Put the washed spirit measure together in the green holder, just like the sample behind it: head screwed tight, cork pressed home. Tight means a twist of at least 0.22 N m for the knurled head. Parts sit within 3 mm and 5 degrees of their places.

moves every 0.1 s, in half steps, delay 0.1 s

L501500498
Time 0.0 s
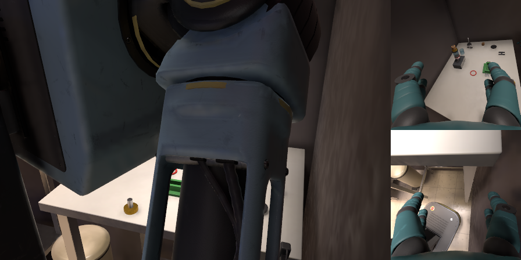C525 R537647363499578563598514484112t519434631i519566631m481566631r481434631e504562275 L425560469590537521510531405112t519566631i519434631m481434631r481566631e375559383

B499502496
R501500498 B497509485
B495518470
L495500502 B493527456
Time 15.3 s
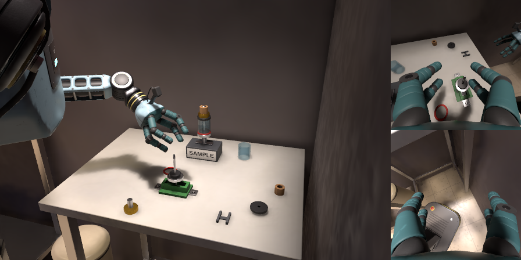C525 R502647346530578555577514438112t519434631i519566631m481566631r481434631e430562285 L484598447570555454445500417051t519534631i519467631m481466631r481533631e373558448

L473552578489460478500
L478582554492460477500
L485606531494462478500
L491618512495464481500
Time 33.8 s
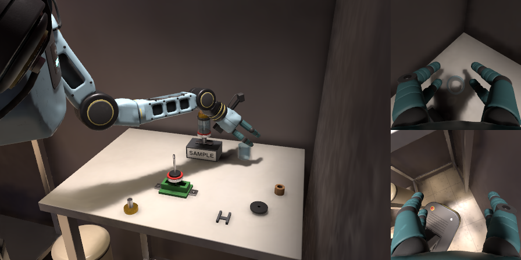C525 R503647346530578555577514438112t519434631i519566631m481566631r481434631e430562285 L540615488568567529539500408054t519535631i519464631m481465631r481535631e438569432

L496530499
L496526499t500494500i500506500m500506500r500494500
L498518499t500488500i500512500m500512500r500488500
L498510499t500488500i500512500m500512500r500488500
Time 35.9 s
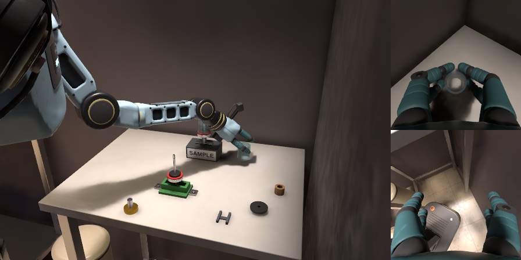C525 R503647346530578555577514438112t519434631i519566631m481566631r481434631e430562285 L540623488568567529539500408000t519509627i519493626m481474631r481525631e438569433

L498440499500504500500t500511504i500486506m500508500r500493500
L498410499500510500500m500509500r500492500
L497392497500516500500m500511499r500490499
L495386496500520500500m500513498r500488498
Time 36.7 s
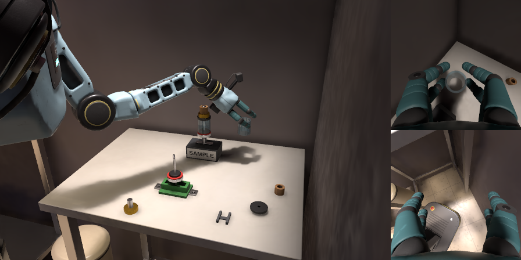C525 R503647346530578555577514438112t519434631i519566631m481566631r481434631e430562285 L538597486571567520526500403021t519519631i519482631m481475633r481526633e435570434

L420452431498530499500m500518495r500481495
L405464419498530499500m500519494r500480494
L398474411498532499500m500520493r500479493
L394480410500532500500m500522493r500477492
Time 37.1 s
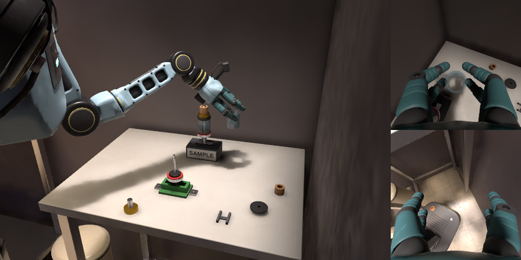C525 R503647346530578555577514438112t519434631i519566631m481566631r481434631e430562285 L526588476574567508511500401021t519519631i519482631m481475633r481526633e424574432

L392482409499532502500r500476492
L392482409499532502500m500524492r500475491
L392486409497532501500m500525491r500474490
L394490410497532501500m500526491r500473490
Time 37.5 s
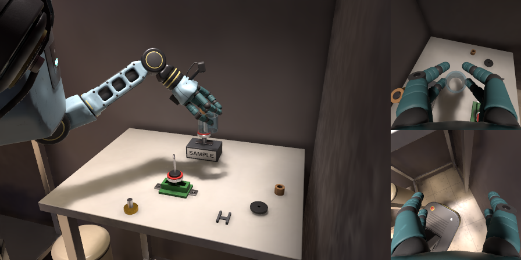C525 R503647346530578555577514438112t519434631i519566631m481566631r481434631e430562285 L509585460574567496494501400021t519519631i519482631m481475633r481526633e407575426

L400498417497532501500m500527490r500472489
L413512426497532501500m500528489r500471488
L431530442498530499500m500529488r500470487
L449546456500528500500m500530487r500469487
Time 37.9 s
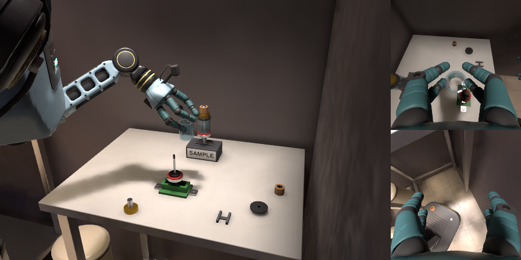C525 R502647346530578555577514438112t519434631i519566631m481566631r481434631e430562285 L494584447573567484479500402021t519519631i519482631m481475633r481525633e390572421

L466566471500526500500m500531487r500468487
L481586484499524502500m500532486r500468486
L490592494497520501500m500533485r500467485
L496582499499516502500m500534484r500466484
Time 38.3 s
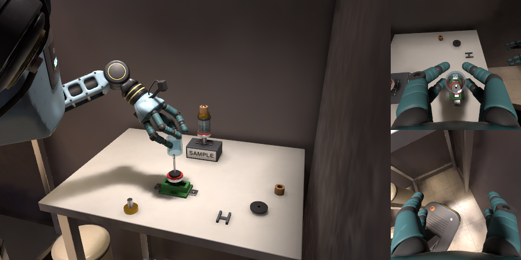C525 R502647346530578555577514438112t519434631i519566631m481566631r481434631e430562285 L486594439569567472462501408021t519519631i519482631m481475632r481525632e382569420

L497560501500512500500m500535484r500465483
Lm500536483r500464483
Lm500537482r500463482
Lm500538482r500462481
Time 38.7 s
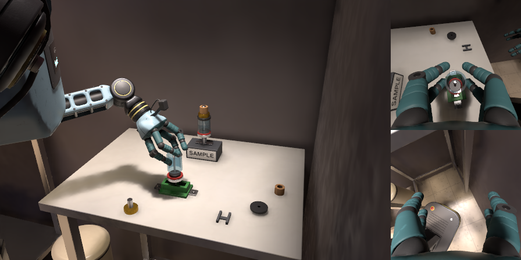C525 R502647346530578555577514438112t519434631i519566631m481566631r481434631e430562285 L485605439566567466455500411021t519519631i519482631m481475632r481525632e382569422

Lm500539481r500461480
Lm500540480r500460480
L500500500
Lm500541479r500459479
L500502500m500542478
L503502499r500458478
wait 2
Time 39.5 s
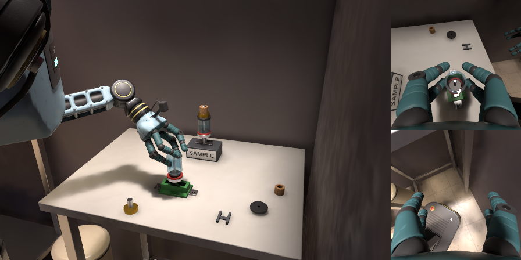C525 R502647346530578555577514438112t519434631i519566631m481566631r481434631e430562285 L486606439566567466455500411021t519519631i519482631m481475632r481525632e382569422

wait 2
L497500501
L497502503
L497504503
L499506504
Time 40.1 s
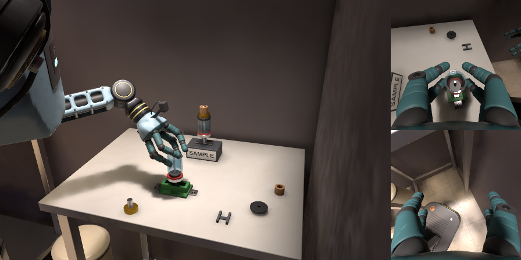C525 R502647346530578555577514438112t519434631i519566631m481566631r481434631e430562285 L486606439566567466455500411021t519519631i519482631m481475632r481525632e382569422

L499508502
L500510500
L498512499
L498512499
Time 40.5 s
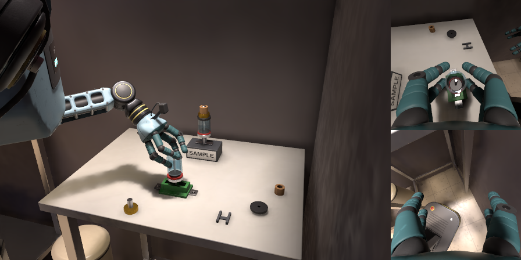C525 R502647346530578555577514438112t519434631i519566631m481566631r481434631e430562285 L485607440566567466455500411021t519519631i519482631m481475632r481525632e382569422

L500510500
hold
L500502500
hold
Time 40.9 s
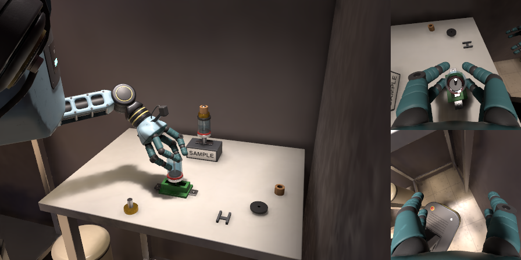C525 R502647346530578555577514438112t519434631i519566631m481566631r481434631e430562285 L485609440566567466455500411021t519519631i519482631m481475632r481525632e382569422

hold
Lt500514500i500486500m500531484r500469484
L500498500t500517500i500483500m500526487r500474487
Lt500514500m500524488r500476488
Lm500523489r500478489
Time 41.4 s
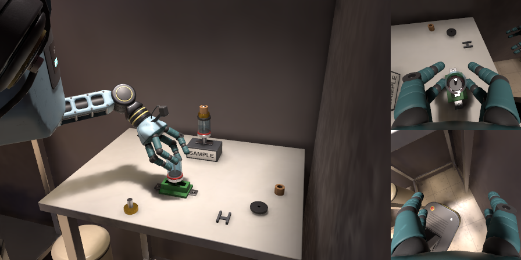C525 R502647346530578555577514438112t519434631i519566631m481566631r481434631e430562285 L485609440566567466455500411046t519532631i519470631m481475631r481525631e382569422

Lm500521491r500479491
Lm500519492r500481492
Lm500517493r500482493
Lm500515494r500484494
Lt500503500i500496500m500511496r500489496
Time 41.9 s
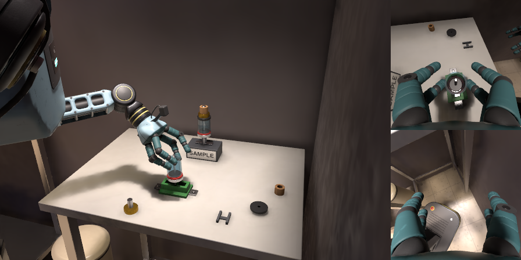C525 R502647346530578555577514438112t519434631i519566631m481566631r481434631e430562285 L485609440566567466455500411054t519535631i519465631m481475629r481526629e382569422

Lm500509498r500491497
Li500497500m500506499r500493498
Lm500504500r500495499
Lm500502500r500497500
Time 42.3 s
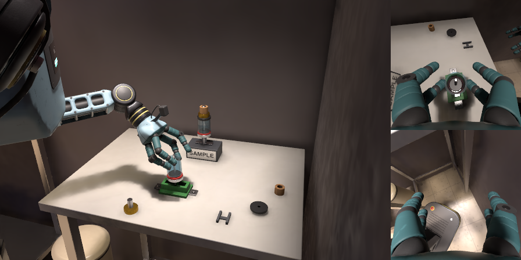C525 R502647346530578555577514438112t519434631i519566631m481566631r481434631e430562285 L485609440566567466455500411059t519538631i519462631m481474629r481526629e382569422

Lm500500501r500500501
Lm500498501r500502501
Lm500496501r500504501
Lm500495501r500506501
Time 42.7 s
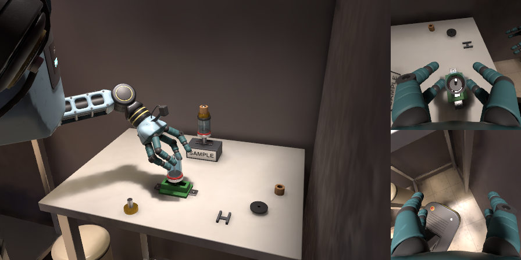C525 R502647346530578555577514438112t519434631i519566631m481566631r481434631e430562285 L485609440566567466455500411060t519538631i519462631m481472630r481528630e382569422

Lm500492501r500509501
Lm500492500r500508500
Lm500494500r500506500
hold
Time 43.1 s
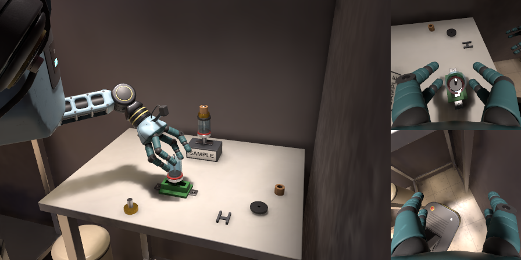C525 R502647346530578555577514438112t519434631i519566631m481566631r481434631e430562285 L485609440566567466455500411060t519538631i519462631m481465631r481535631e382569422

hold
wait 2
L510490496499498502500i500501500m500501500r500499500
L523482490
L552484478500496500500
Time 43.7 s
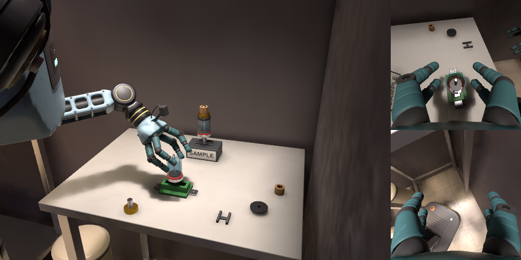C525 R502647346530578555577514438112t519434631i519566631m481566631r481434631e430562285 L486608439566567466455500411060t519538631i519462631m481462631r481538631e382569422

L578496467500494500500
L601512457500490500500
L617522450500490500500
L625528447501488498500t500499500
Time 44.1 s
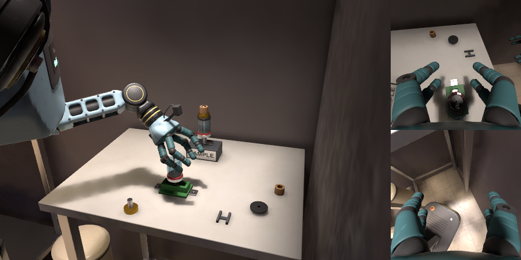C525 R502647346530578555577514438112t519434631i519566631m481566631r481434631e430562285 L495607436567567468457499410060t519538631i519462631m481463631r481538631e391572421

L626530445501488498500
L626532445501488498500
L624532444500490500500
L621536445500490500500
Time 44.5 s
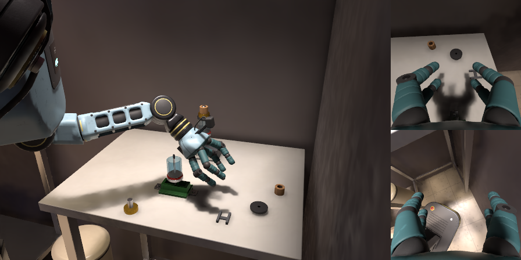C525 R503647346530578555577514438112t519434631i519566631m481566631r481434631e430562285 L518613427569567473464499407059t519537631i519462631m481463631r481537631e408575417

L613538449503490499500e598490496
L590540459503490499500e575490513
L561536473e551492523
L531526487e527494517
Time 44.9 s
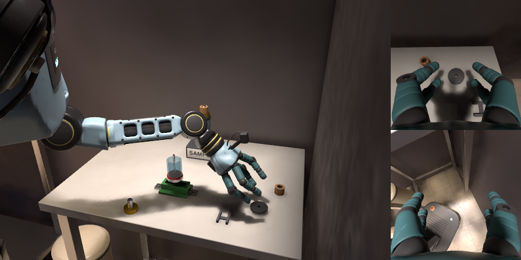C525 R503647346530578555577514438112t519434631i519566631m481566631r481434631e430562285 L538619419570567476469500405059t519537631i519462631m481463631r481537631e425574416

hold
L500504500500498500500
hold
hold
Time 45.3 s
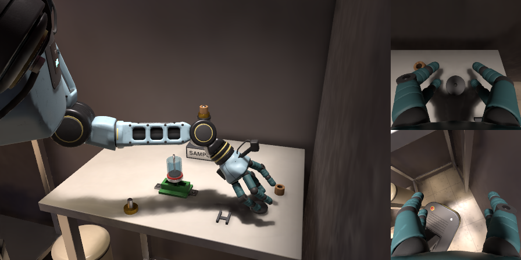C525 R503647346530578555577514438112t519434631i519566631m481566631r481434631e430562285 L542623417571567478470500405059t519537631i519462631m481463631r481537631e428573419

hold
L497516501
L496530500
L496538500
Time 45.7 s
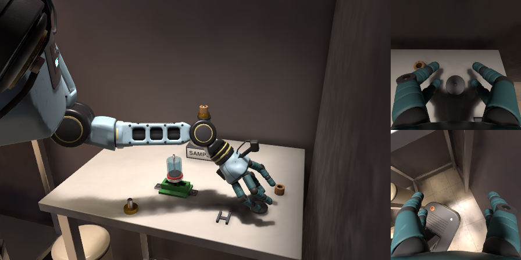C525 R503647346530578555577514438112t519434631i519566631m481566631r481434631e430562285 L542623417571567478471500404059t519537631i519462631m481463631r481537631e428573418

L496534500t500494500i500506500m500506500r500494500
L497522501t500488500i500512500m500512500r500488500
L497512501t500488500i500512500m500512500r500488500
Lt500489500i500512500m500512500r500488500
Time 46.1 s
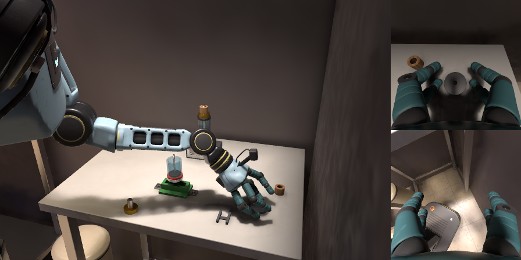C525 R503647346530578555577514438112t519434631i519566631m481566631r481434631e430562285 L542629417571567478471500404049t519532631i519467631m481467631r481533631e429573419

Lt500499499i500503499m500504499r500497499
Lt500497499i500508498m500512497r500489498
Lt500492497i500515495m500521494r500480494
Lt500488496i500519493m500525491r500476492
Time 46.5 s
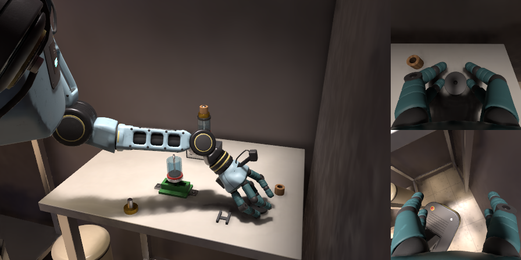C525 R503647346530578555577514438112t519434631i519566631m481566631r481434631e430562285 L542629417571567479471500404031t519524630i519477630m481471631r481528631e429573419

Lm500524492r500476492
Li500507497m500524492
Lt500499500i500501500
L495492502
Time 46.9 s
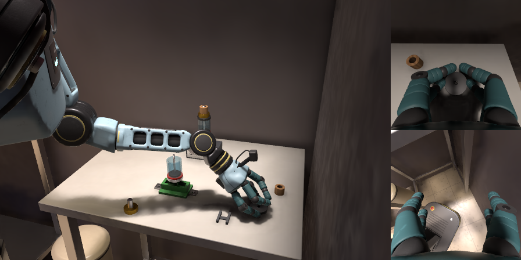C525 R503647346530578555577514438112t519434631i519566631m481566631r481434631e430562285 L542629417571567478471500404002t519512626i519494624m481473631r481528631e429573419

L492474503
L477452510
L451436519
L423428531
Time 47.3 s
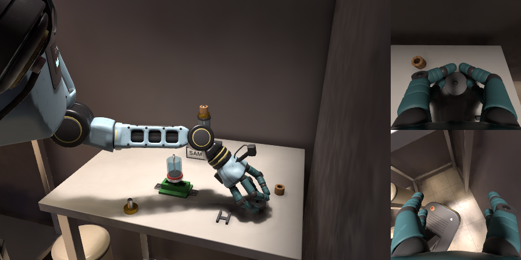C525 R503647346530578555577514438112t519434631i519566631m481566631r481434631e430562285 L540625418571567478471500404003t519513627i519493625m481473631r481528631e427573419

L399426541
L386428547
L381430549
L378432550
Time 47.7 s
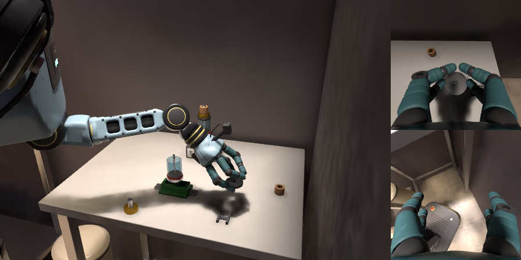C525 R503647346530578555577514438112t519434631i519566631m481566631r481434631e430562285 L523613425571567479471500404003t519513627i519493625m481473631r481528631e412575419

L378434550
L378436550
L378438550
L387448545
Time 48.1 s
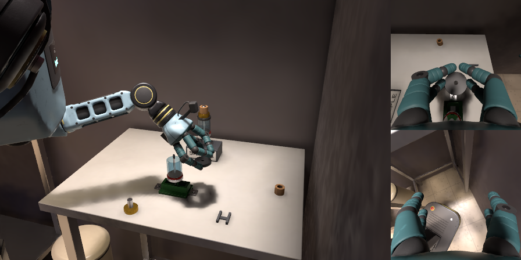C525 R503647346530578555577514438112t519434631i519566631m481566631r481434631e430562285 L503602433571567479471500404003t519513627i519493625m481473631r481528631e394573422

L405464539
L428486529
L454508518
L474518511
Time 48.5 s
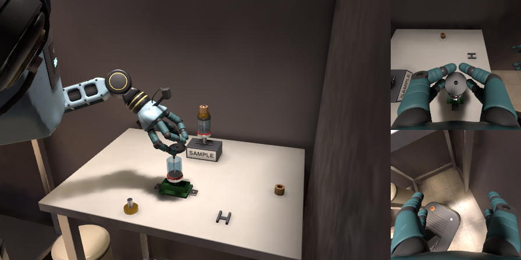C525 R502647346530578555577514438112t519434631i519566631m481566631r481434631e430562285 L488596439571567479471500404003t519513627i519493625m481473631r481528631e379567424

L490516504500500500500
hold
hold
hold
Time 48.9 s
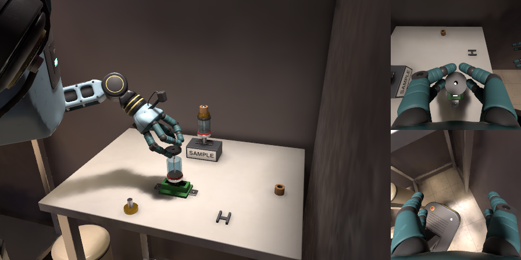C525 R502647346530578555577514438112t519434631i519566631m481566631r481434631e430562285 L486599440571567478471500404003t519513627i519493625m481473631r481528631e376565424

hold
L499500502
L501502503
L501504503
hold
L500506500
L500510500
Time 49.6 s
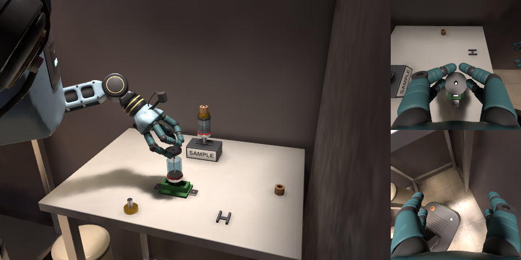C525 R502647346530578555577514438112t519434631i519566631m481566631r481434631e430562285 L486599440571567478471500404003t519513627i519493625m481473631r481528631e376566424

L498520499
L498526499
L498524499
L500518500
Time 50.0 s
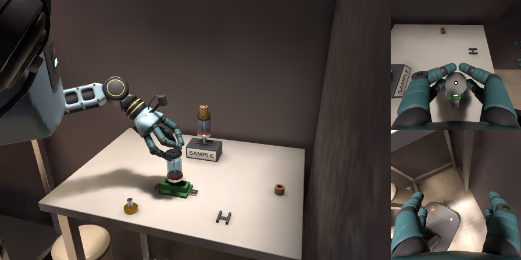C525 R502647346530578555577514438112t519434631i519566631m481566631r481434631e430562285 L486602440571567478471500404003t519513627i519493625m481473631r481528631e376566424

L500514500
L500510500
L500506500
hold
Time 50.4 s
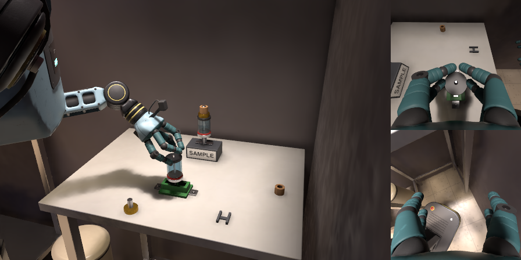C525 R502647346530578555577514438112t519434631i519566631m481566631r481434631e430562285 L486605440571567478471500404003t519513627i519493625m481473631r481528631e376566424

L500502500
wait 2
L500500500t500503500i500497501m500521493r500479493
L500498500t500511503i500486505m500509498r500491498
Lt500521504i500474506m500495500r500505500
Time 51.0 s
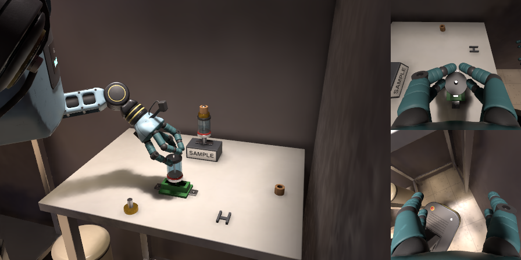C525 R502647346530578555577514438112t519434631i519566631m481566631r481434631e430562285 L486605440571567478471500404004t519513627i519493625m481473631r481528631e376566424

Lt500521503i500472504m500490500r500510500
Li500480502m500489500r500510500
hold
Lm500497500r500503500
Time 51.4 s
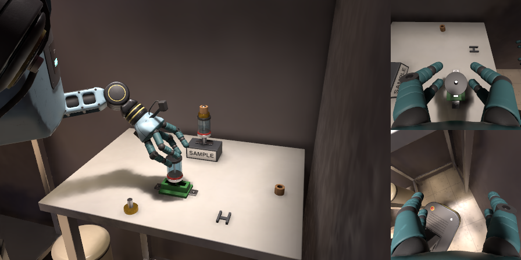C525 R502647346530578555577514438112t519434631i519566631m481566631r481434631e430562285 L486605440571567479471500404052t519535631i519467631m481465631r481535631e376566424

hold
L498490499507506503500t500495500i500505500m500505500r500495500
L497470497519514507500
L488458491535528516500t500495500m500505500r500495500
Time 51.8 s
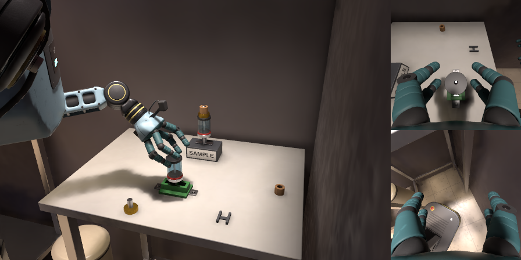C525 R502647346530578555577514438112t519434631i519566631m481566631r481434631e430562285 L486604440570568479469502405054t519535631i519465631m481464631r481536631e376566424

L476458480546542525500t500495500i500505500m500505500r500495500
L455480467554554532500i500505500m500505500r500495500
L435510452557562536500t500500501i500501500m500501500r500499500
L418538441555570539500t500492499i500513498m500513498r500487498
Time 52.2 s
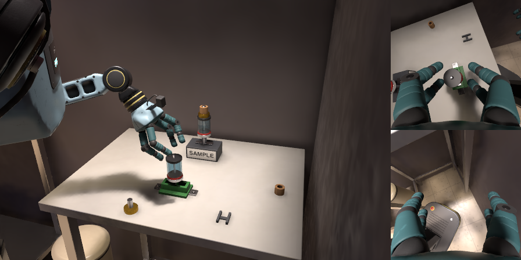C525 R502647346530578555577514438112t519434631i519566631m481566631r481434631e430562285 L482599437558580482450517415044t519530631i519469631m481469631r481531631e376565432

L408558433549574544500t500499500i500502500m500502500r500498500
L405570432544578546500t500490498i500514497m500514497r500486497
L408578433539578548500t500503501i500496501m500497501r500503501
L422576443531576547500t500503501
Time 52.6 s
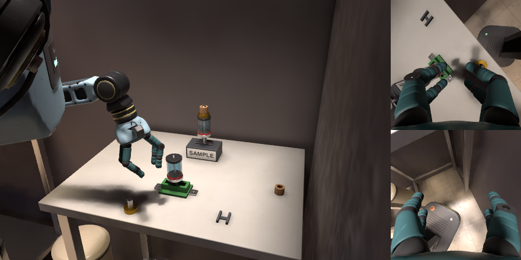C525 R502647346530578555577514438112t519434631i519566631m481566631r481434631e430562285 L466609425528596492414521454028t519523630i519479630m481478630r481522630e375562441

L444568458523570544500t500505501
L465550475516556535500
L484528487508534523500
hold
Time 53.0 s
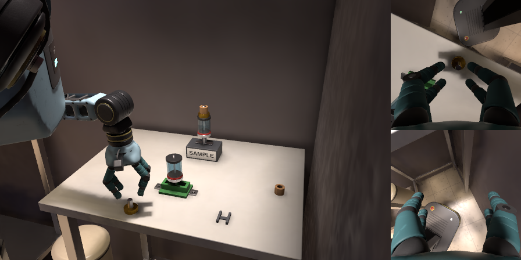C525 R502647346530578555577514438112t519434631i519566631m481566631r481434631e430562285 L456619418503600500400503491039t519528631i519472631m481473631r481527631e382565445

hold
L498502499
hold
L498504499
L498516499
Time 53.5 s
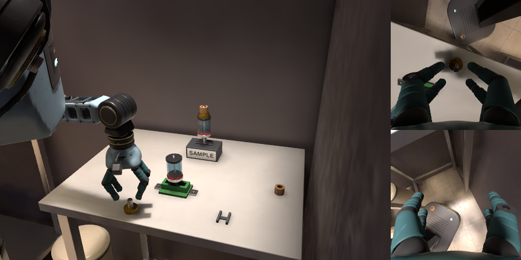C525 R502647346530578555577514438112t519434631i519566631m481566631r481434631e430562285 L456620418500600500400500495040t519528631i519472631m481472631r481528631e385566446

L498530499
L498538499
L498540499
L498536499
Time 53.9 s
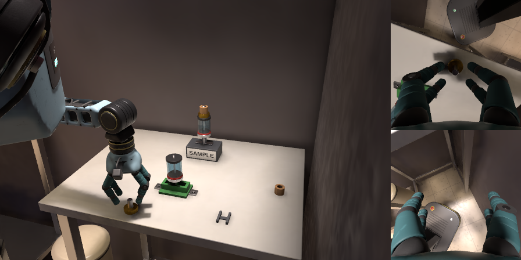C525 R502647346530578555577514438112t519434631i519566631m481566631r481434631e430562285 L456624418500600500400500495040t519528631i519472631m481472631r481528631e385566445

L500534500
L500532500
L500528500t500494500i500506500m500506500r500494500
L500520500t500488500i500512500m500512500r500488500
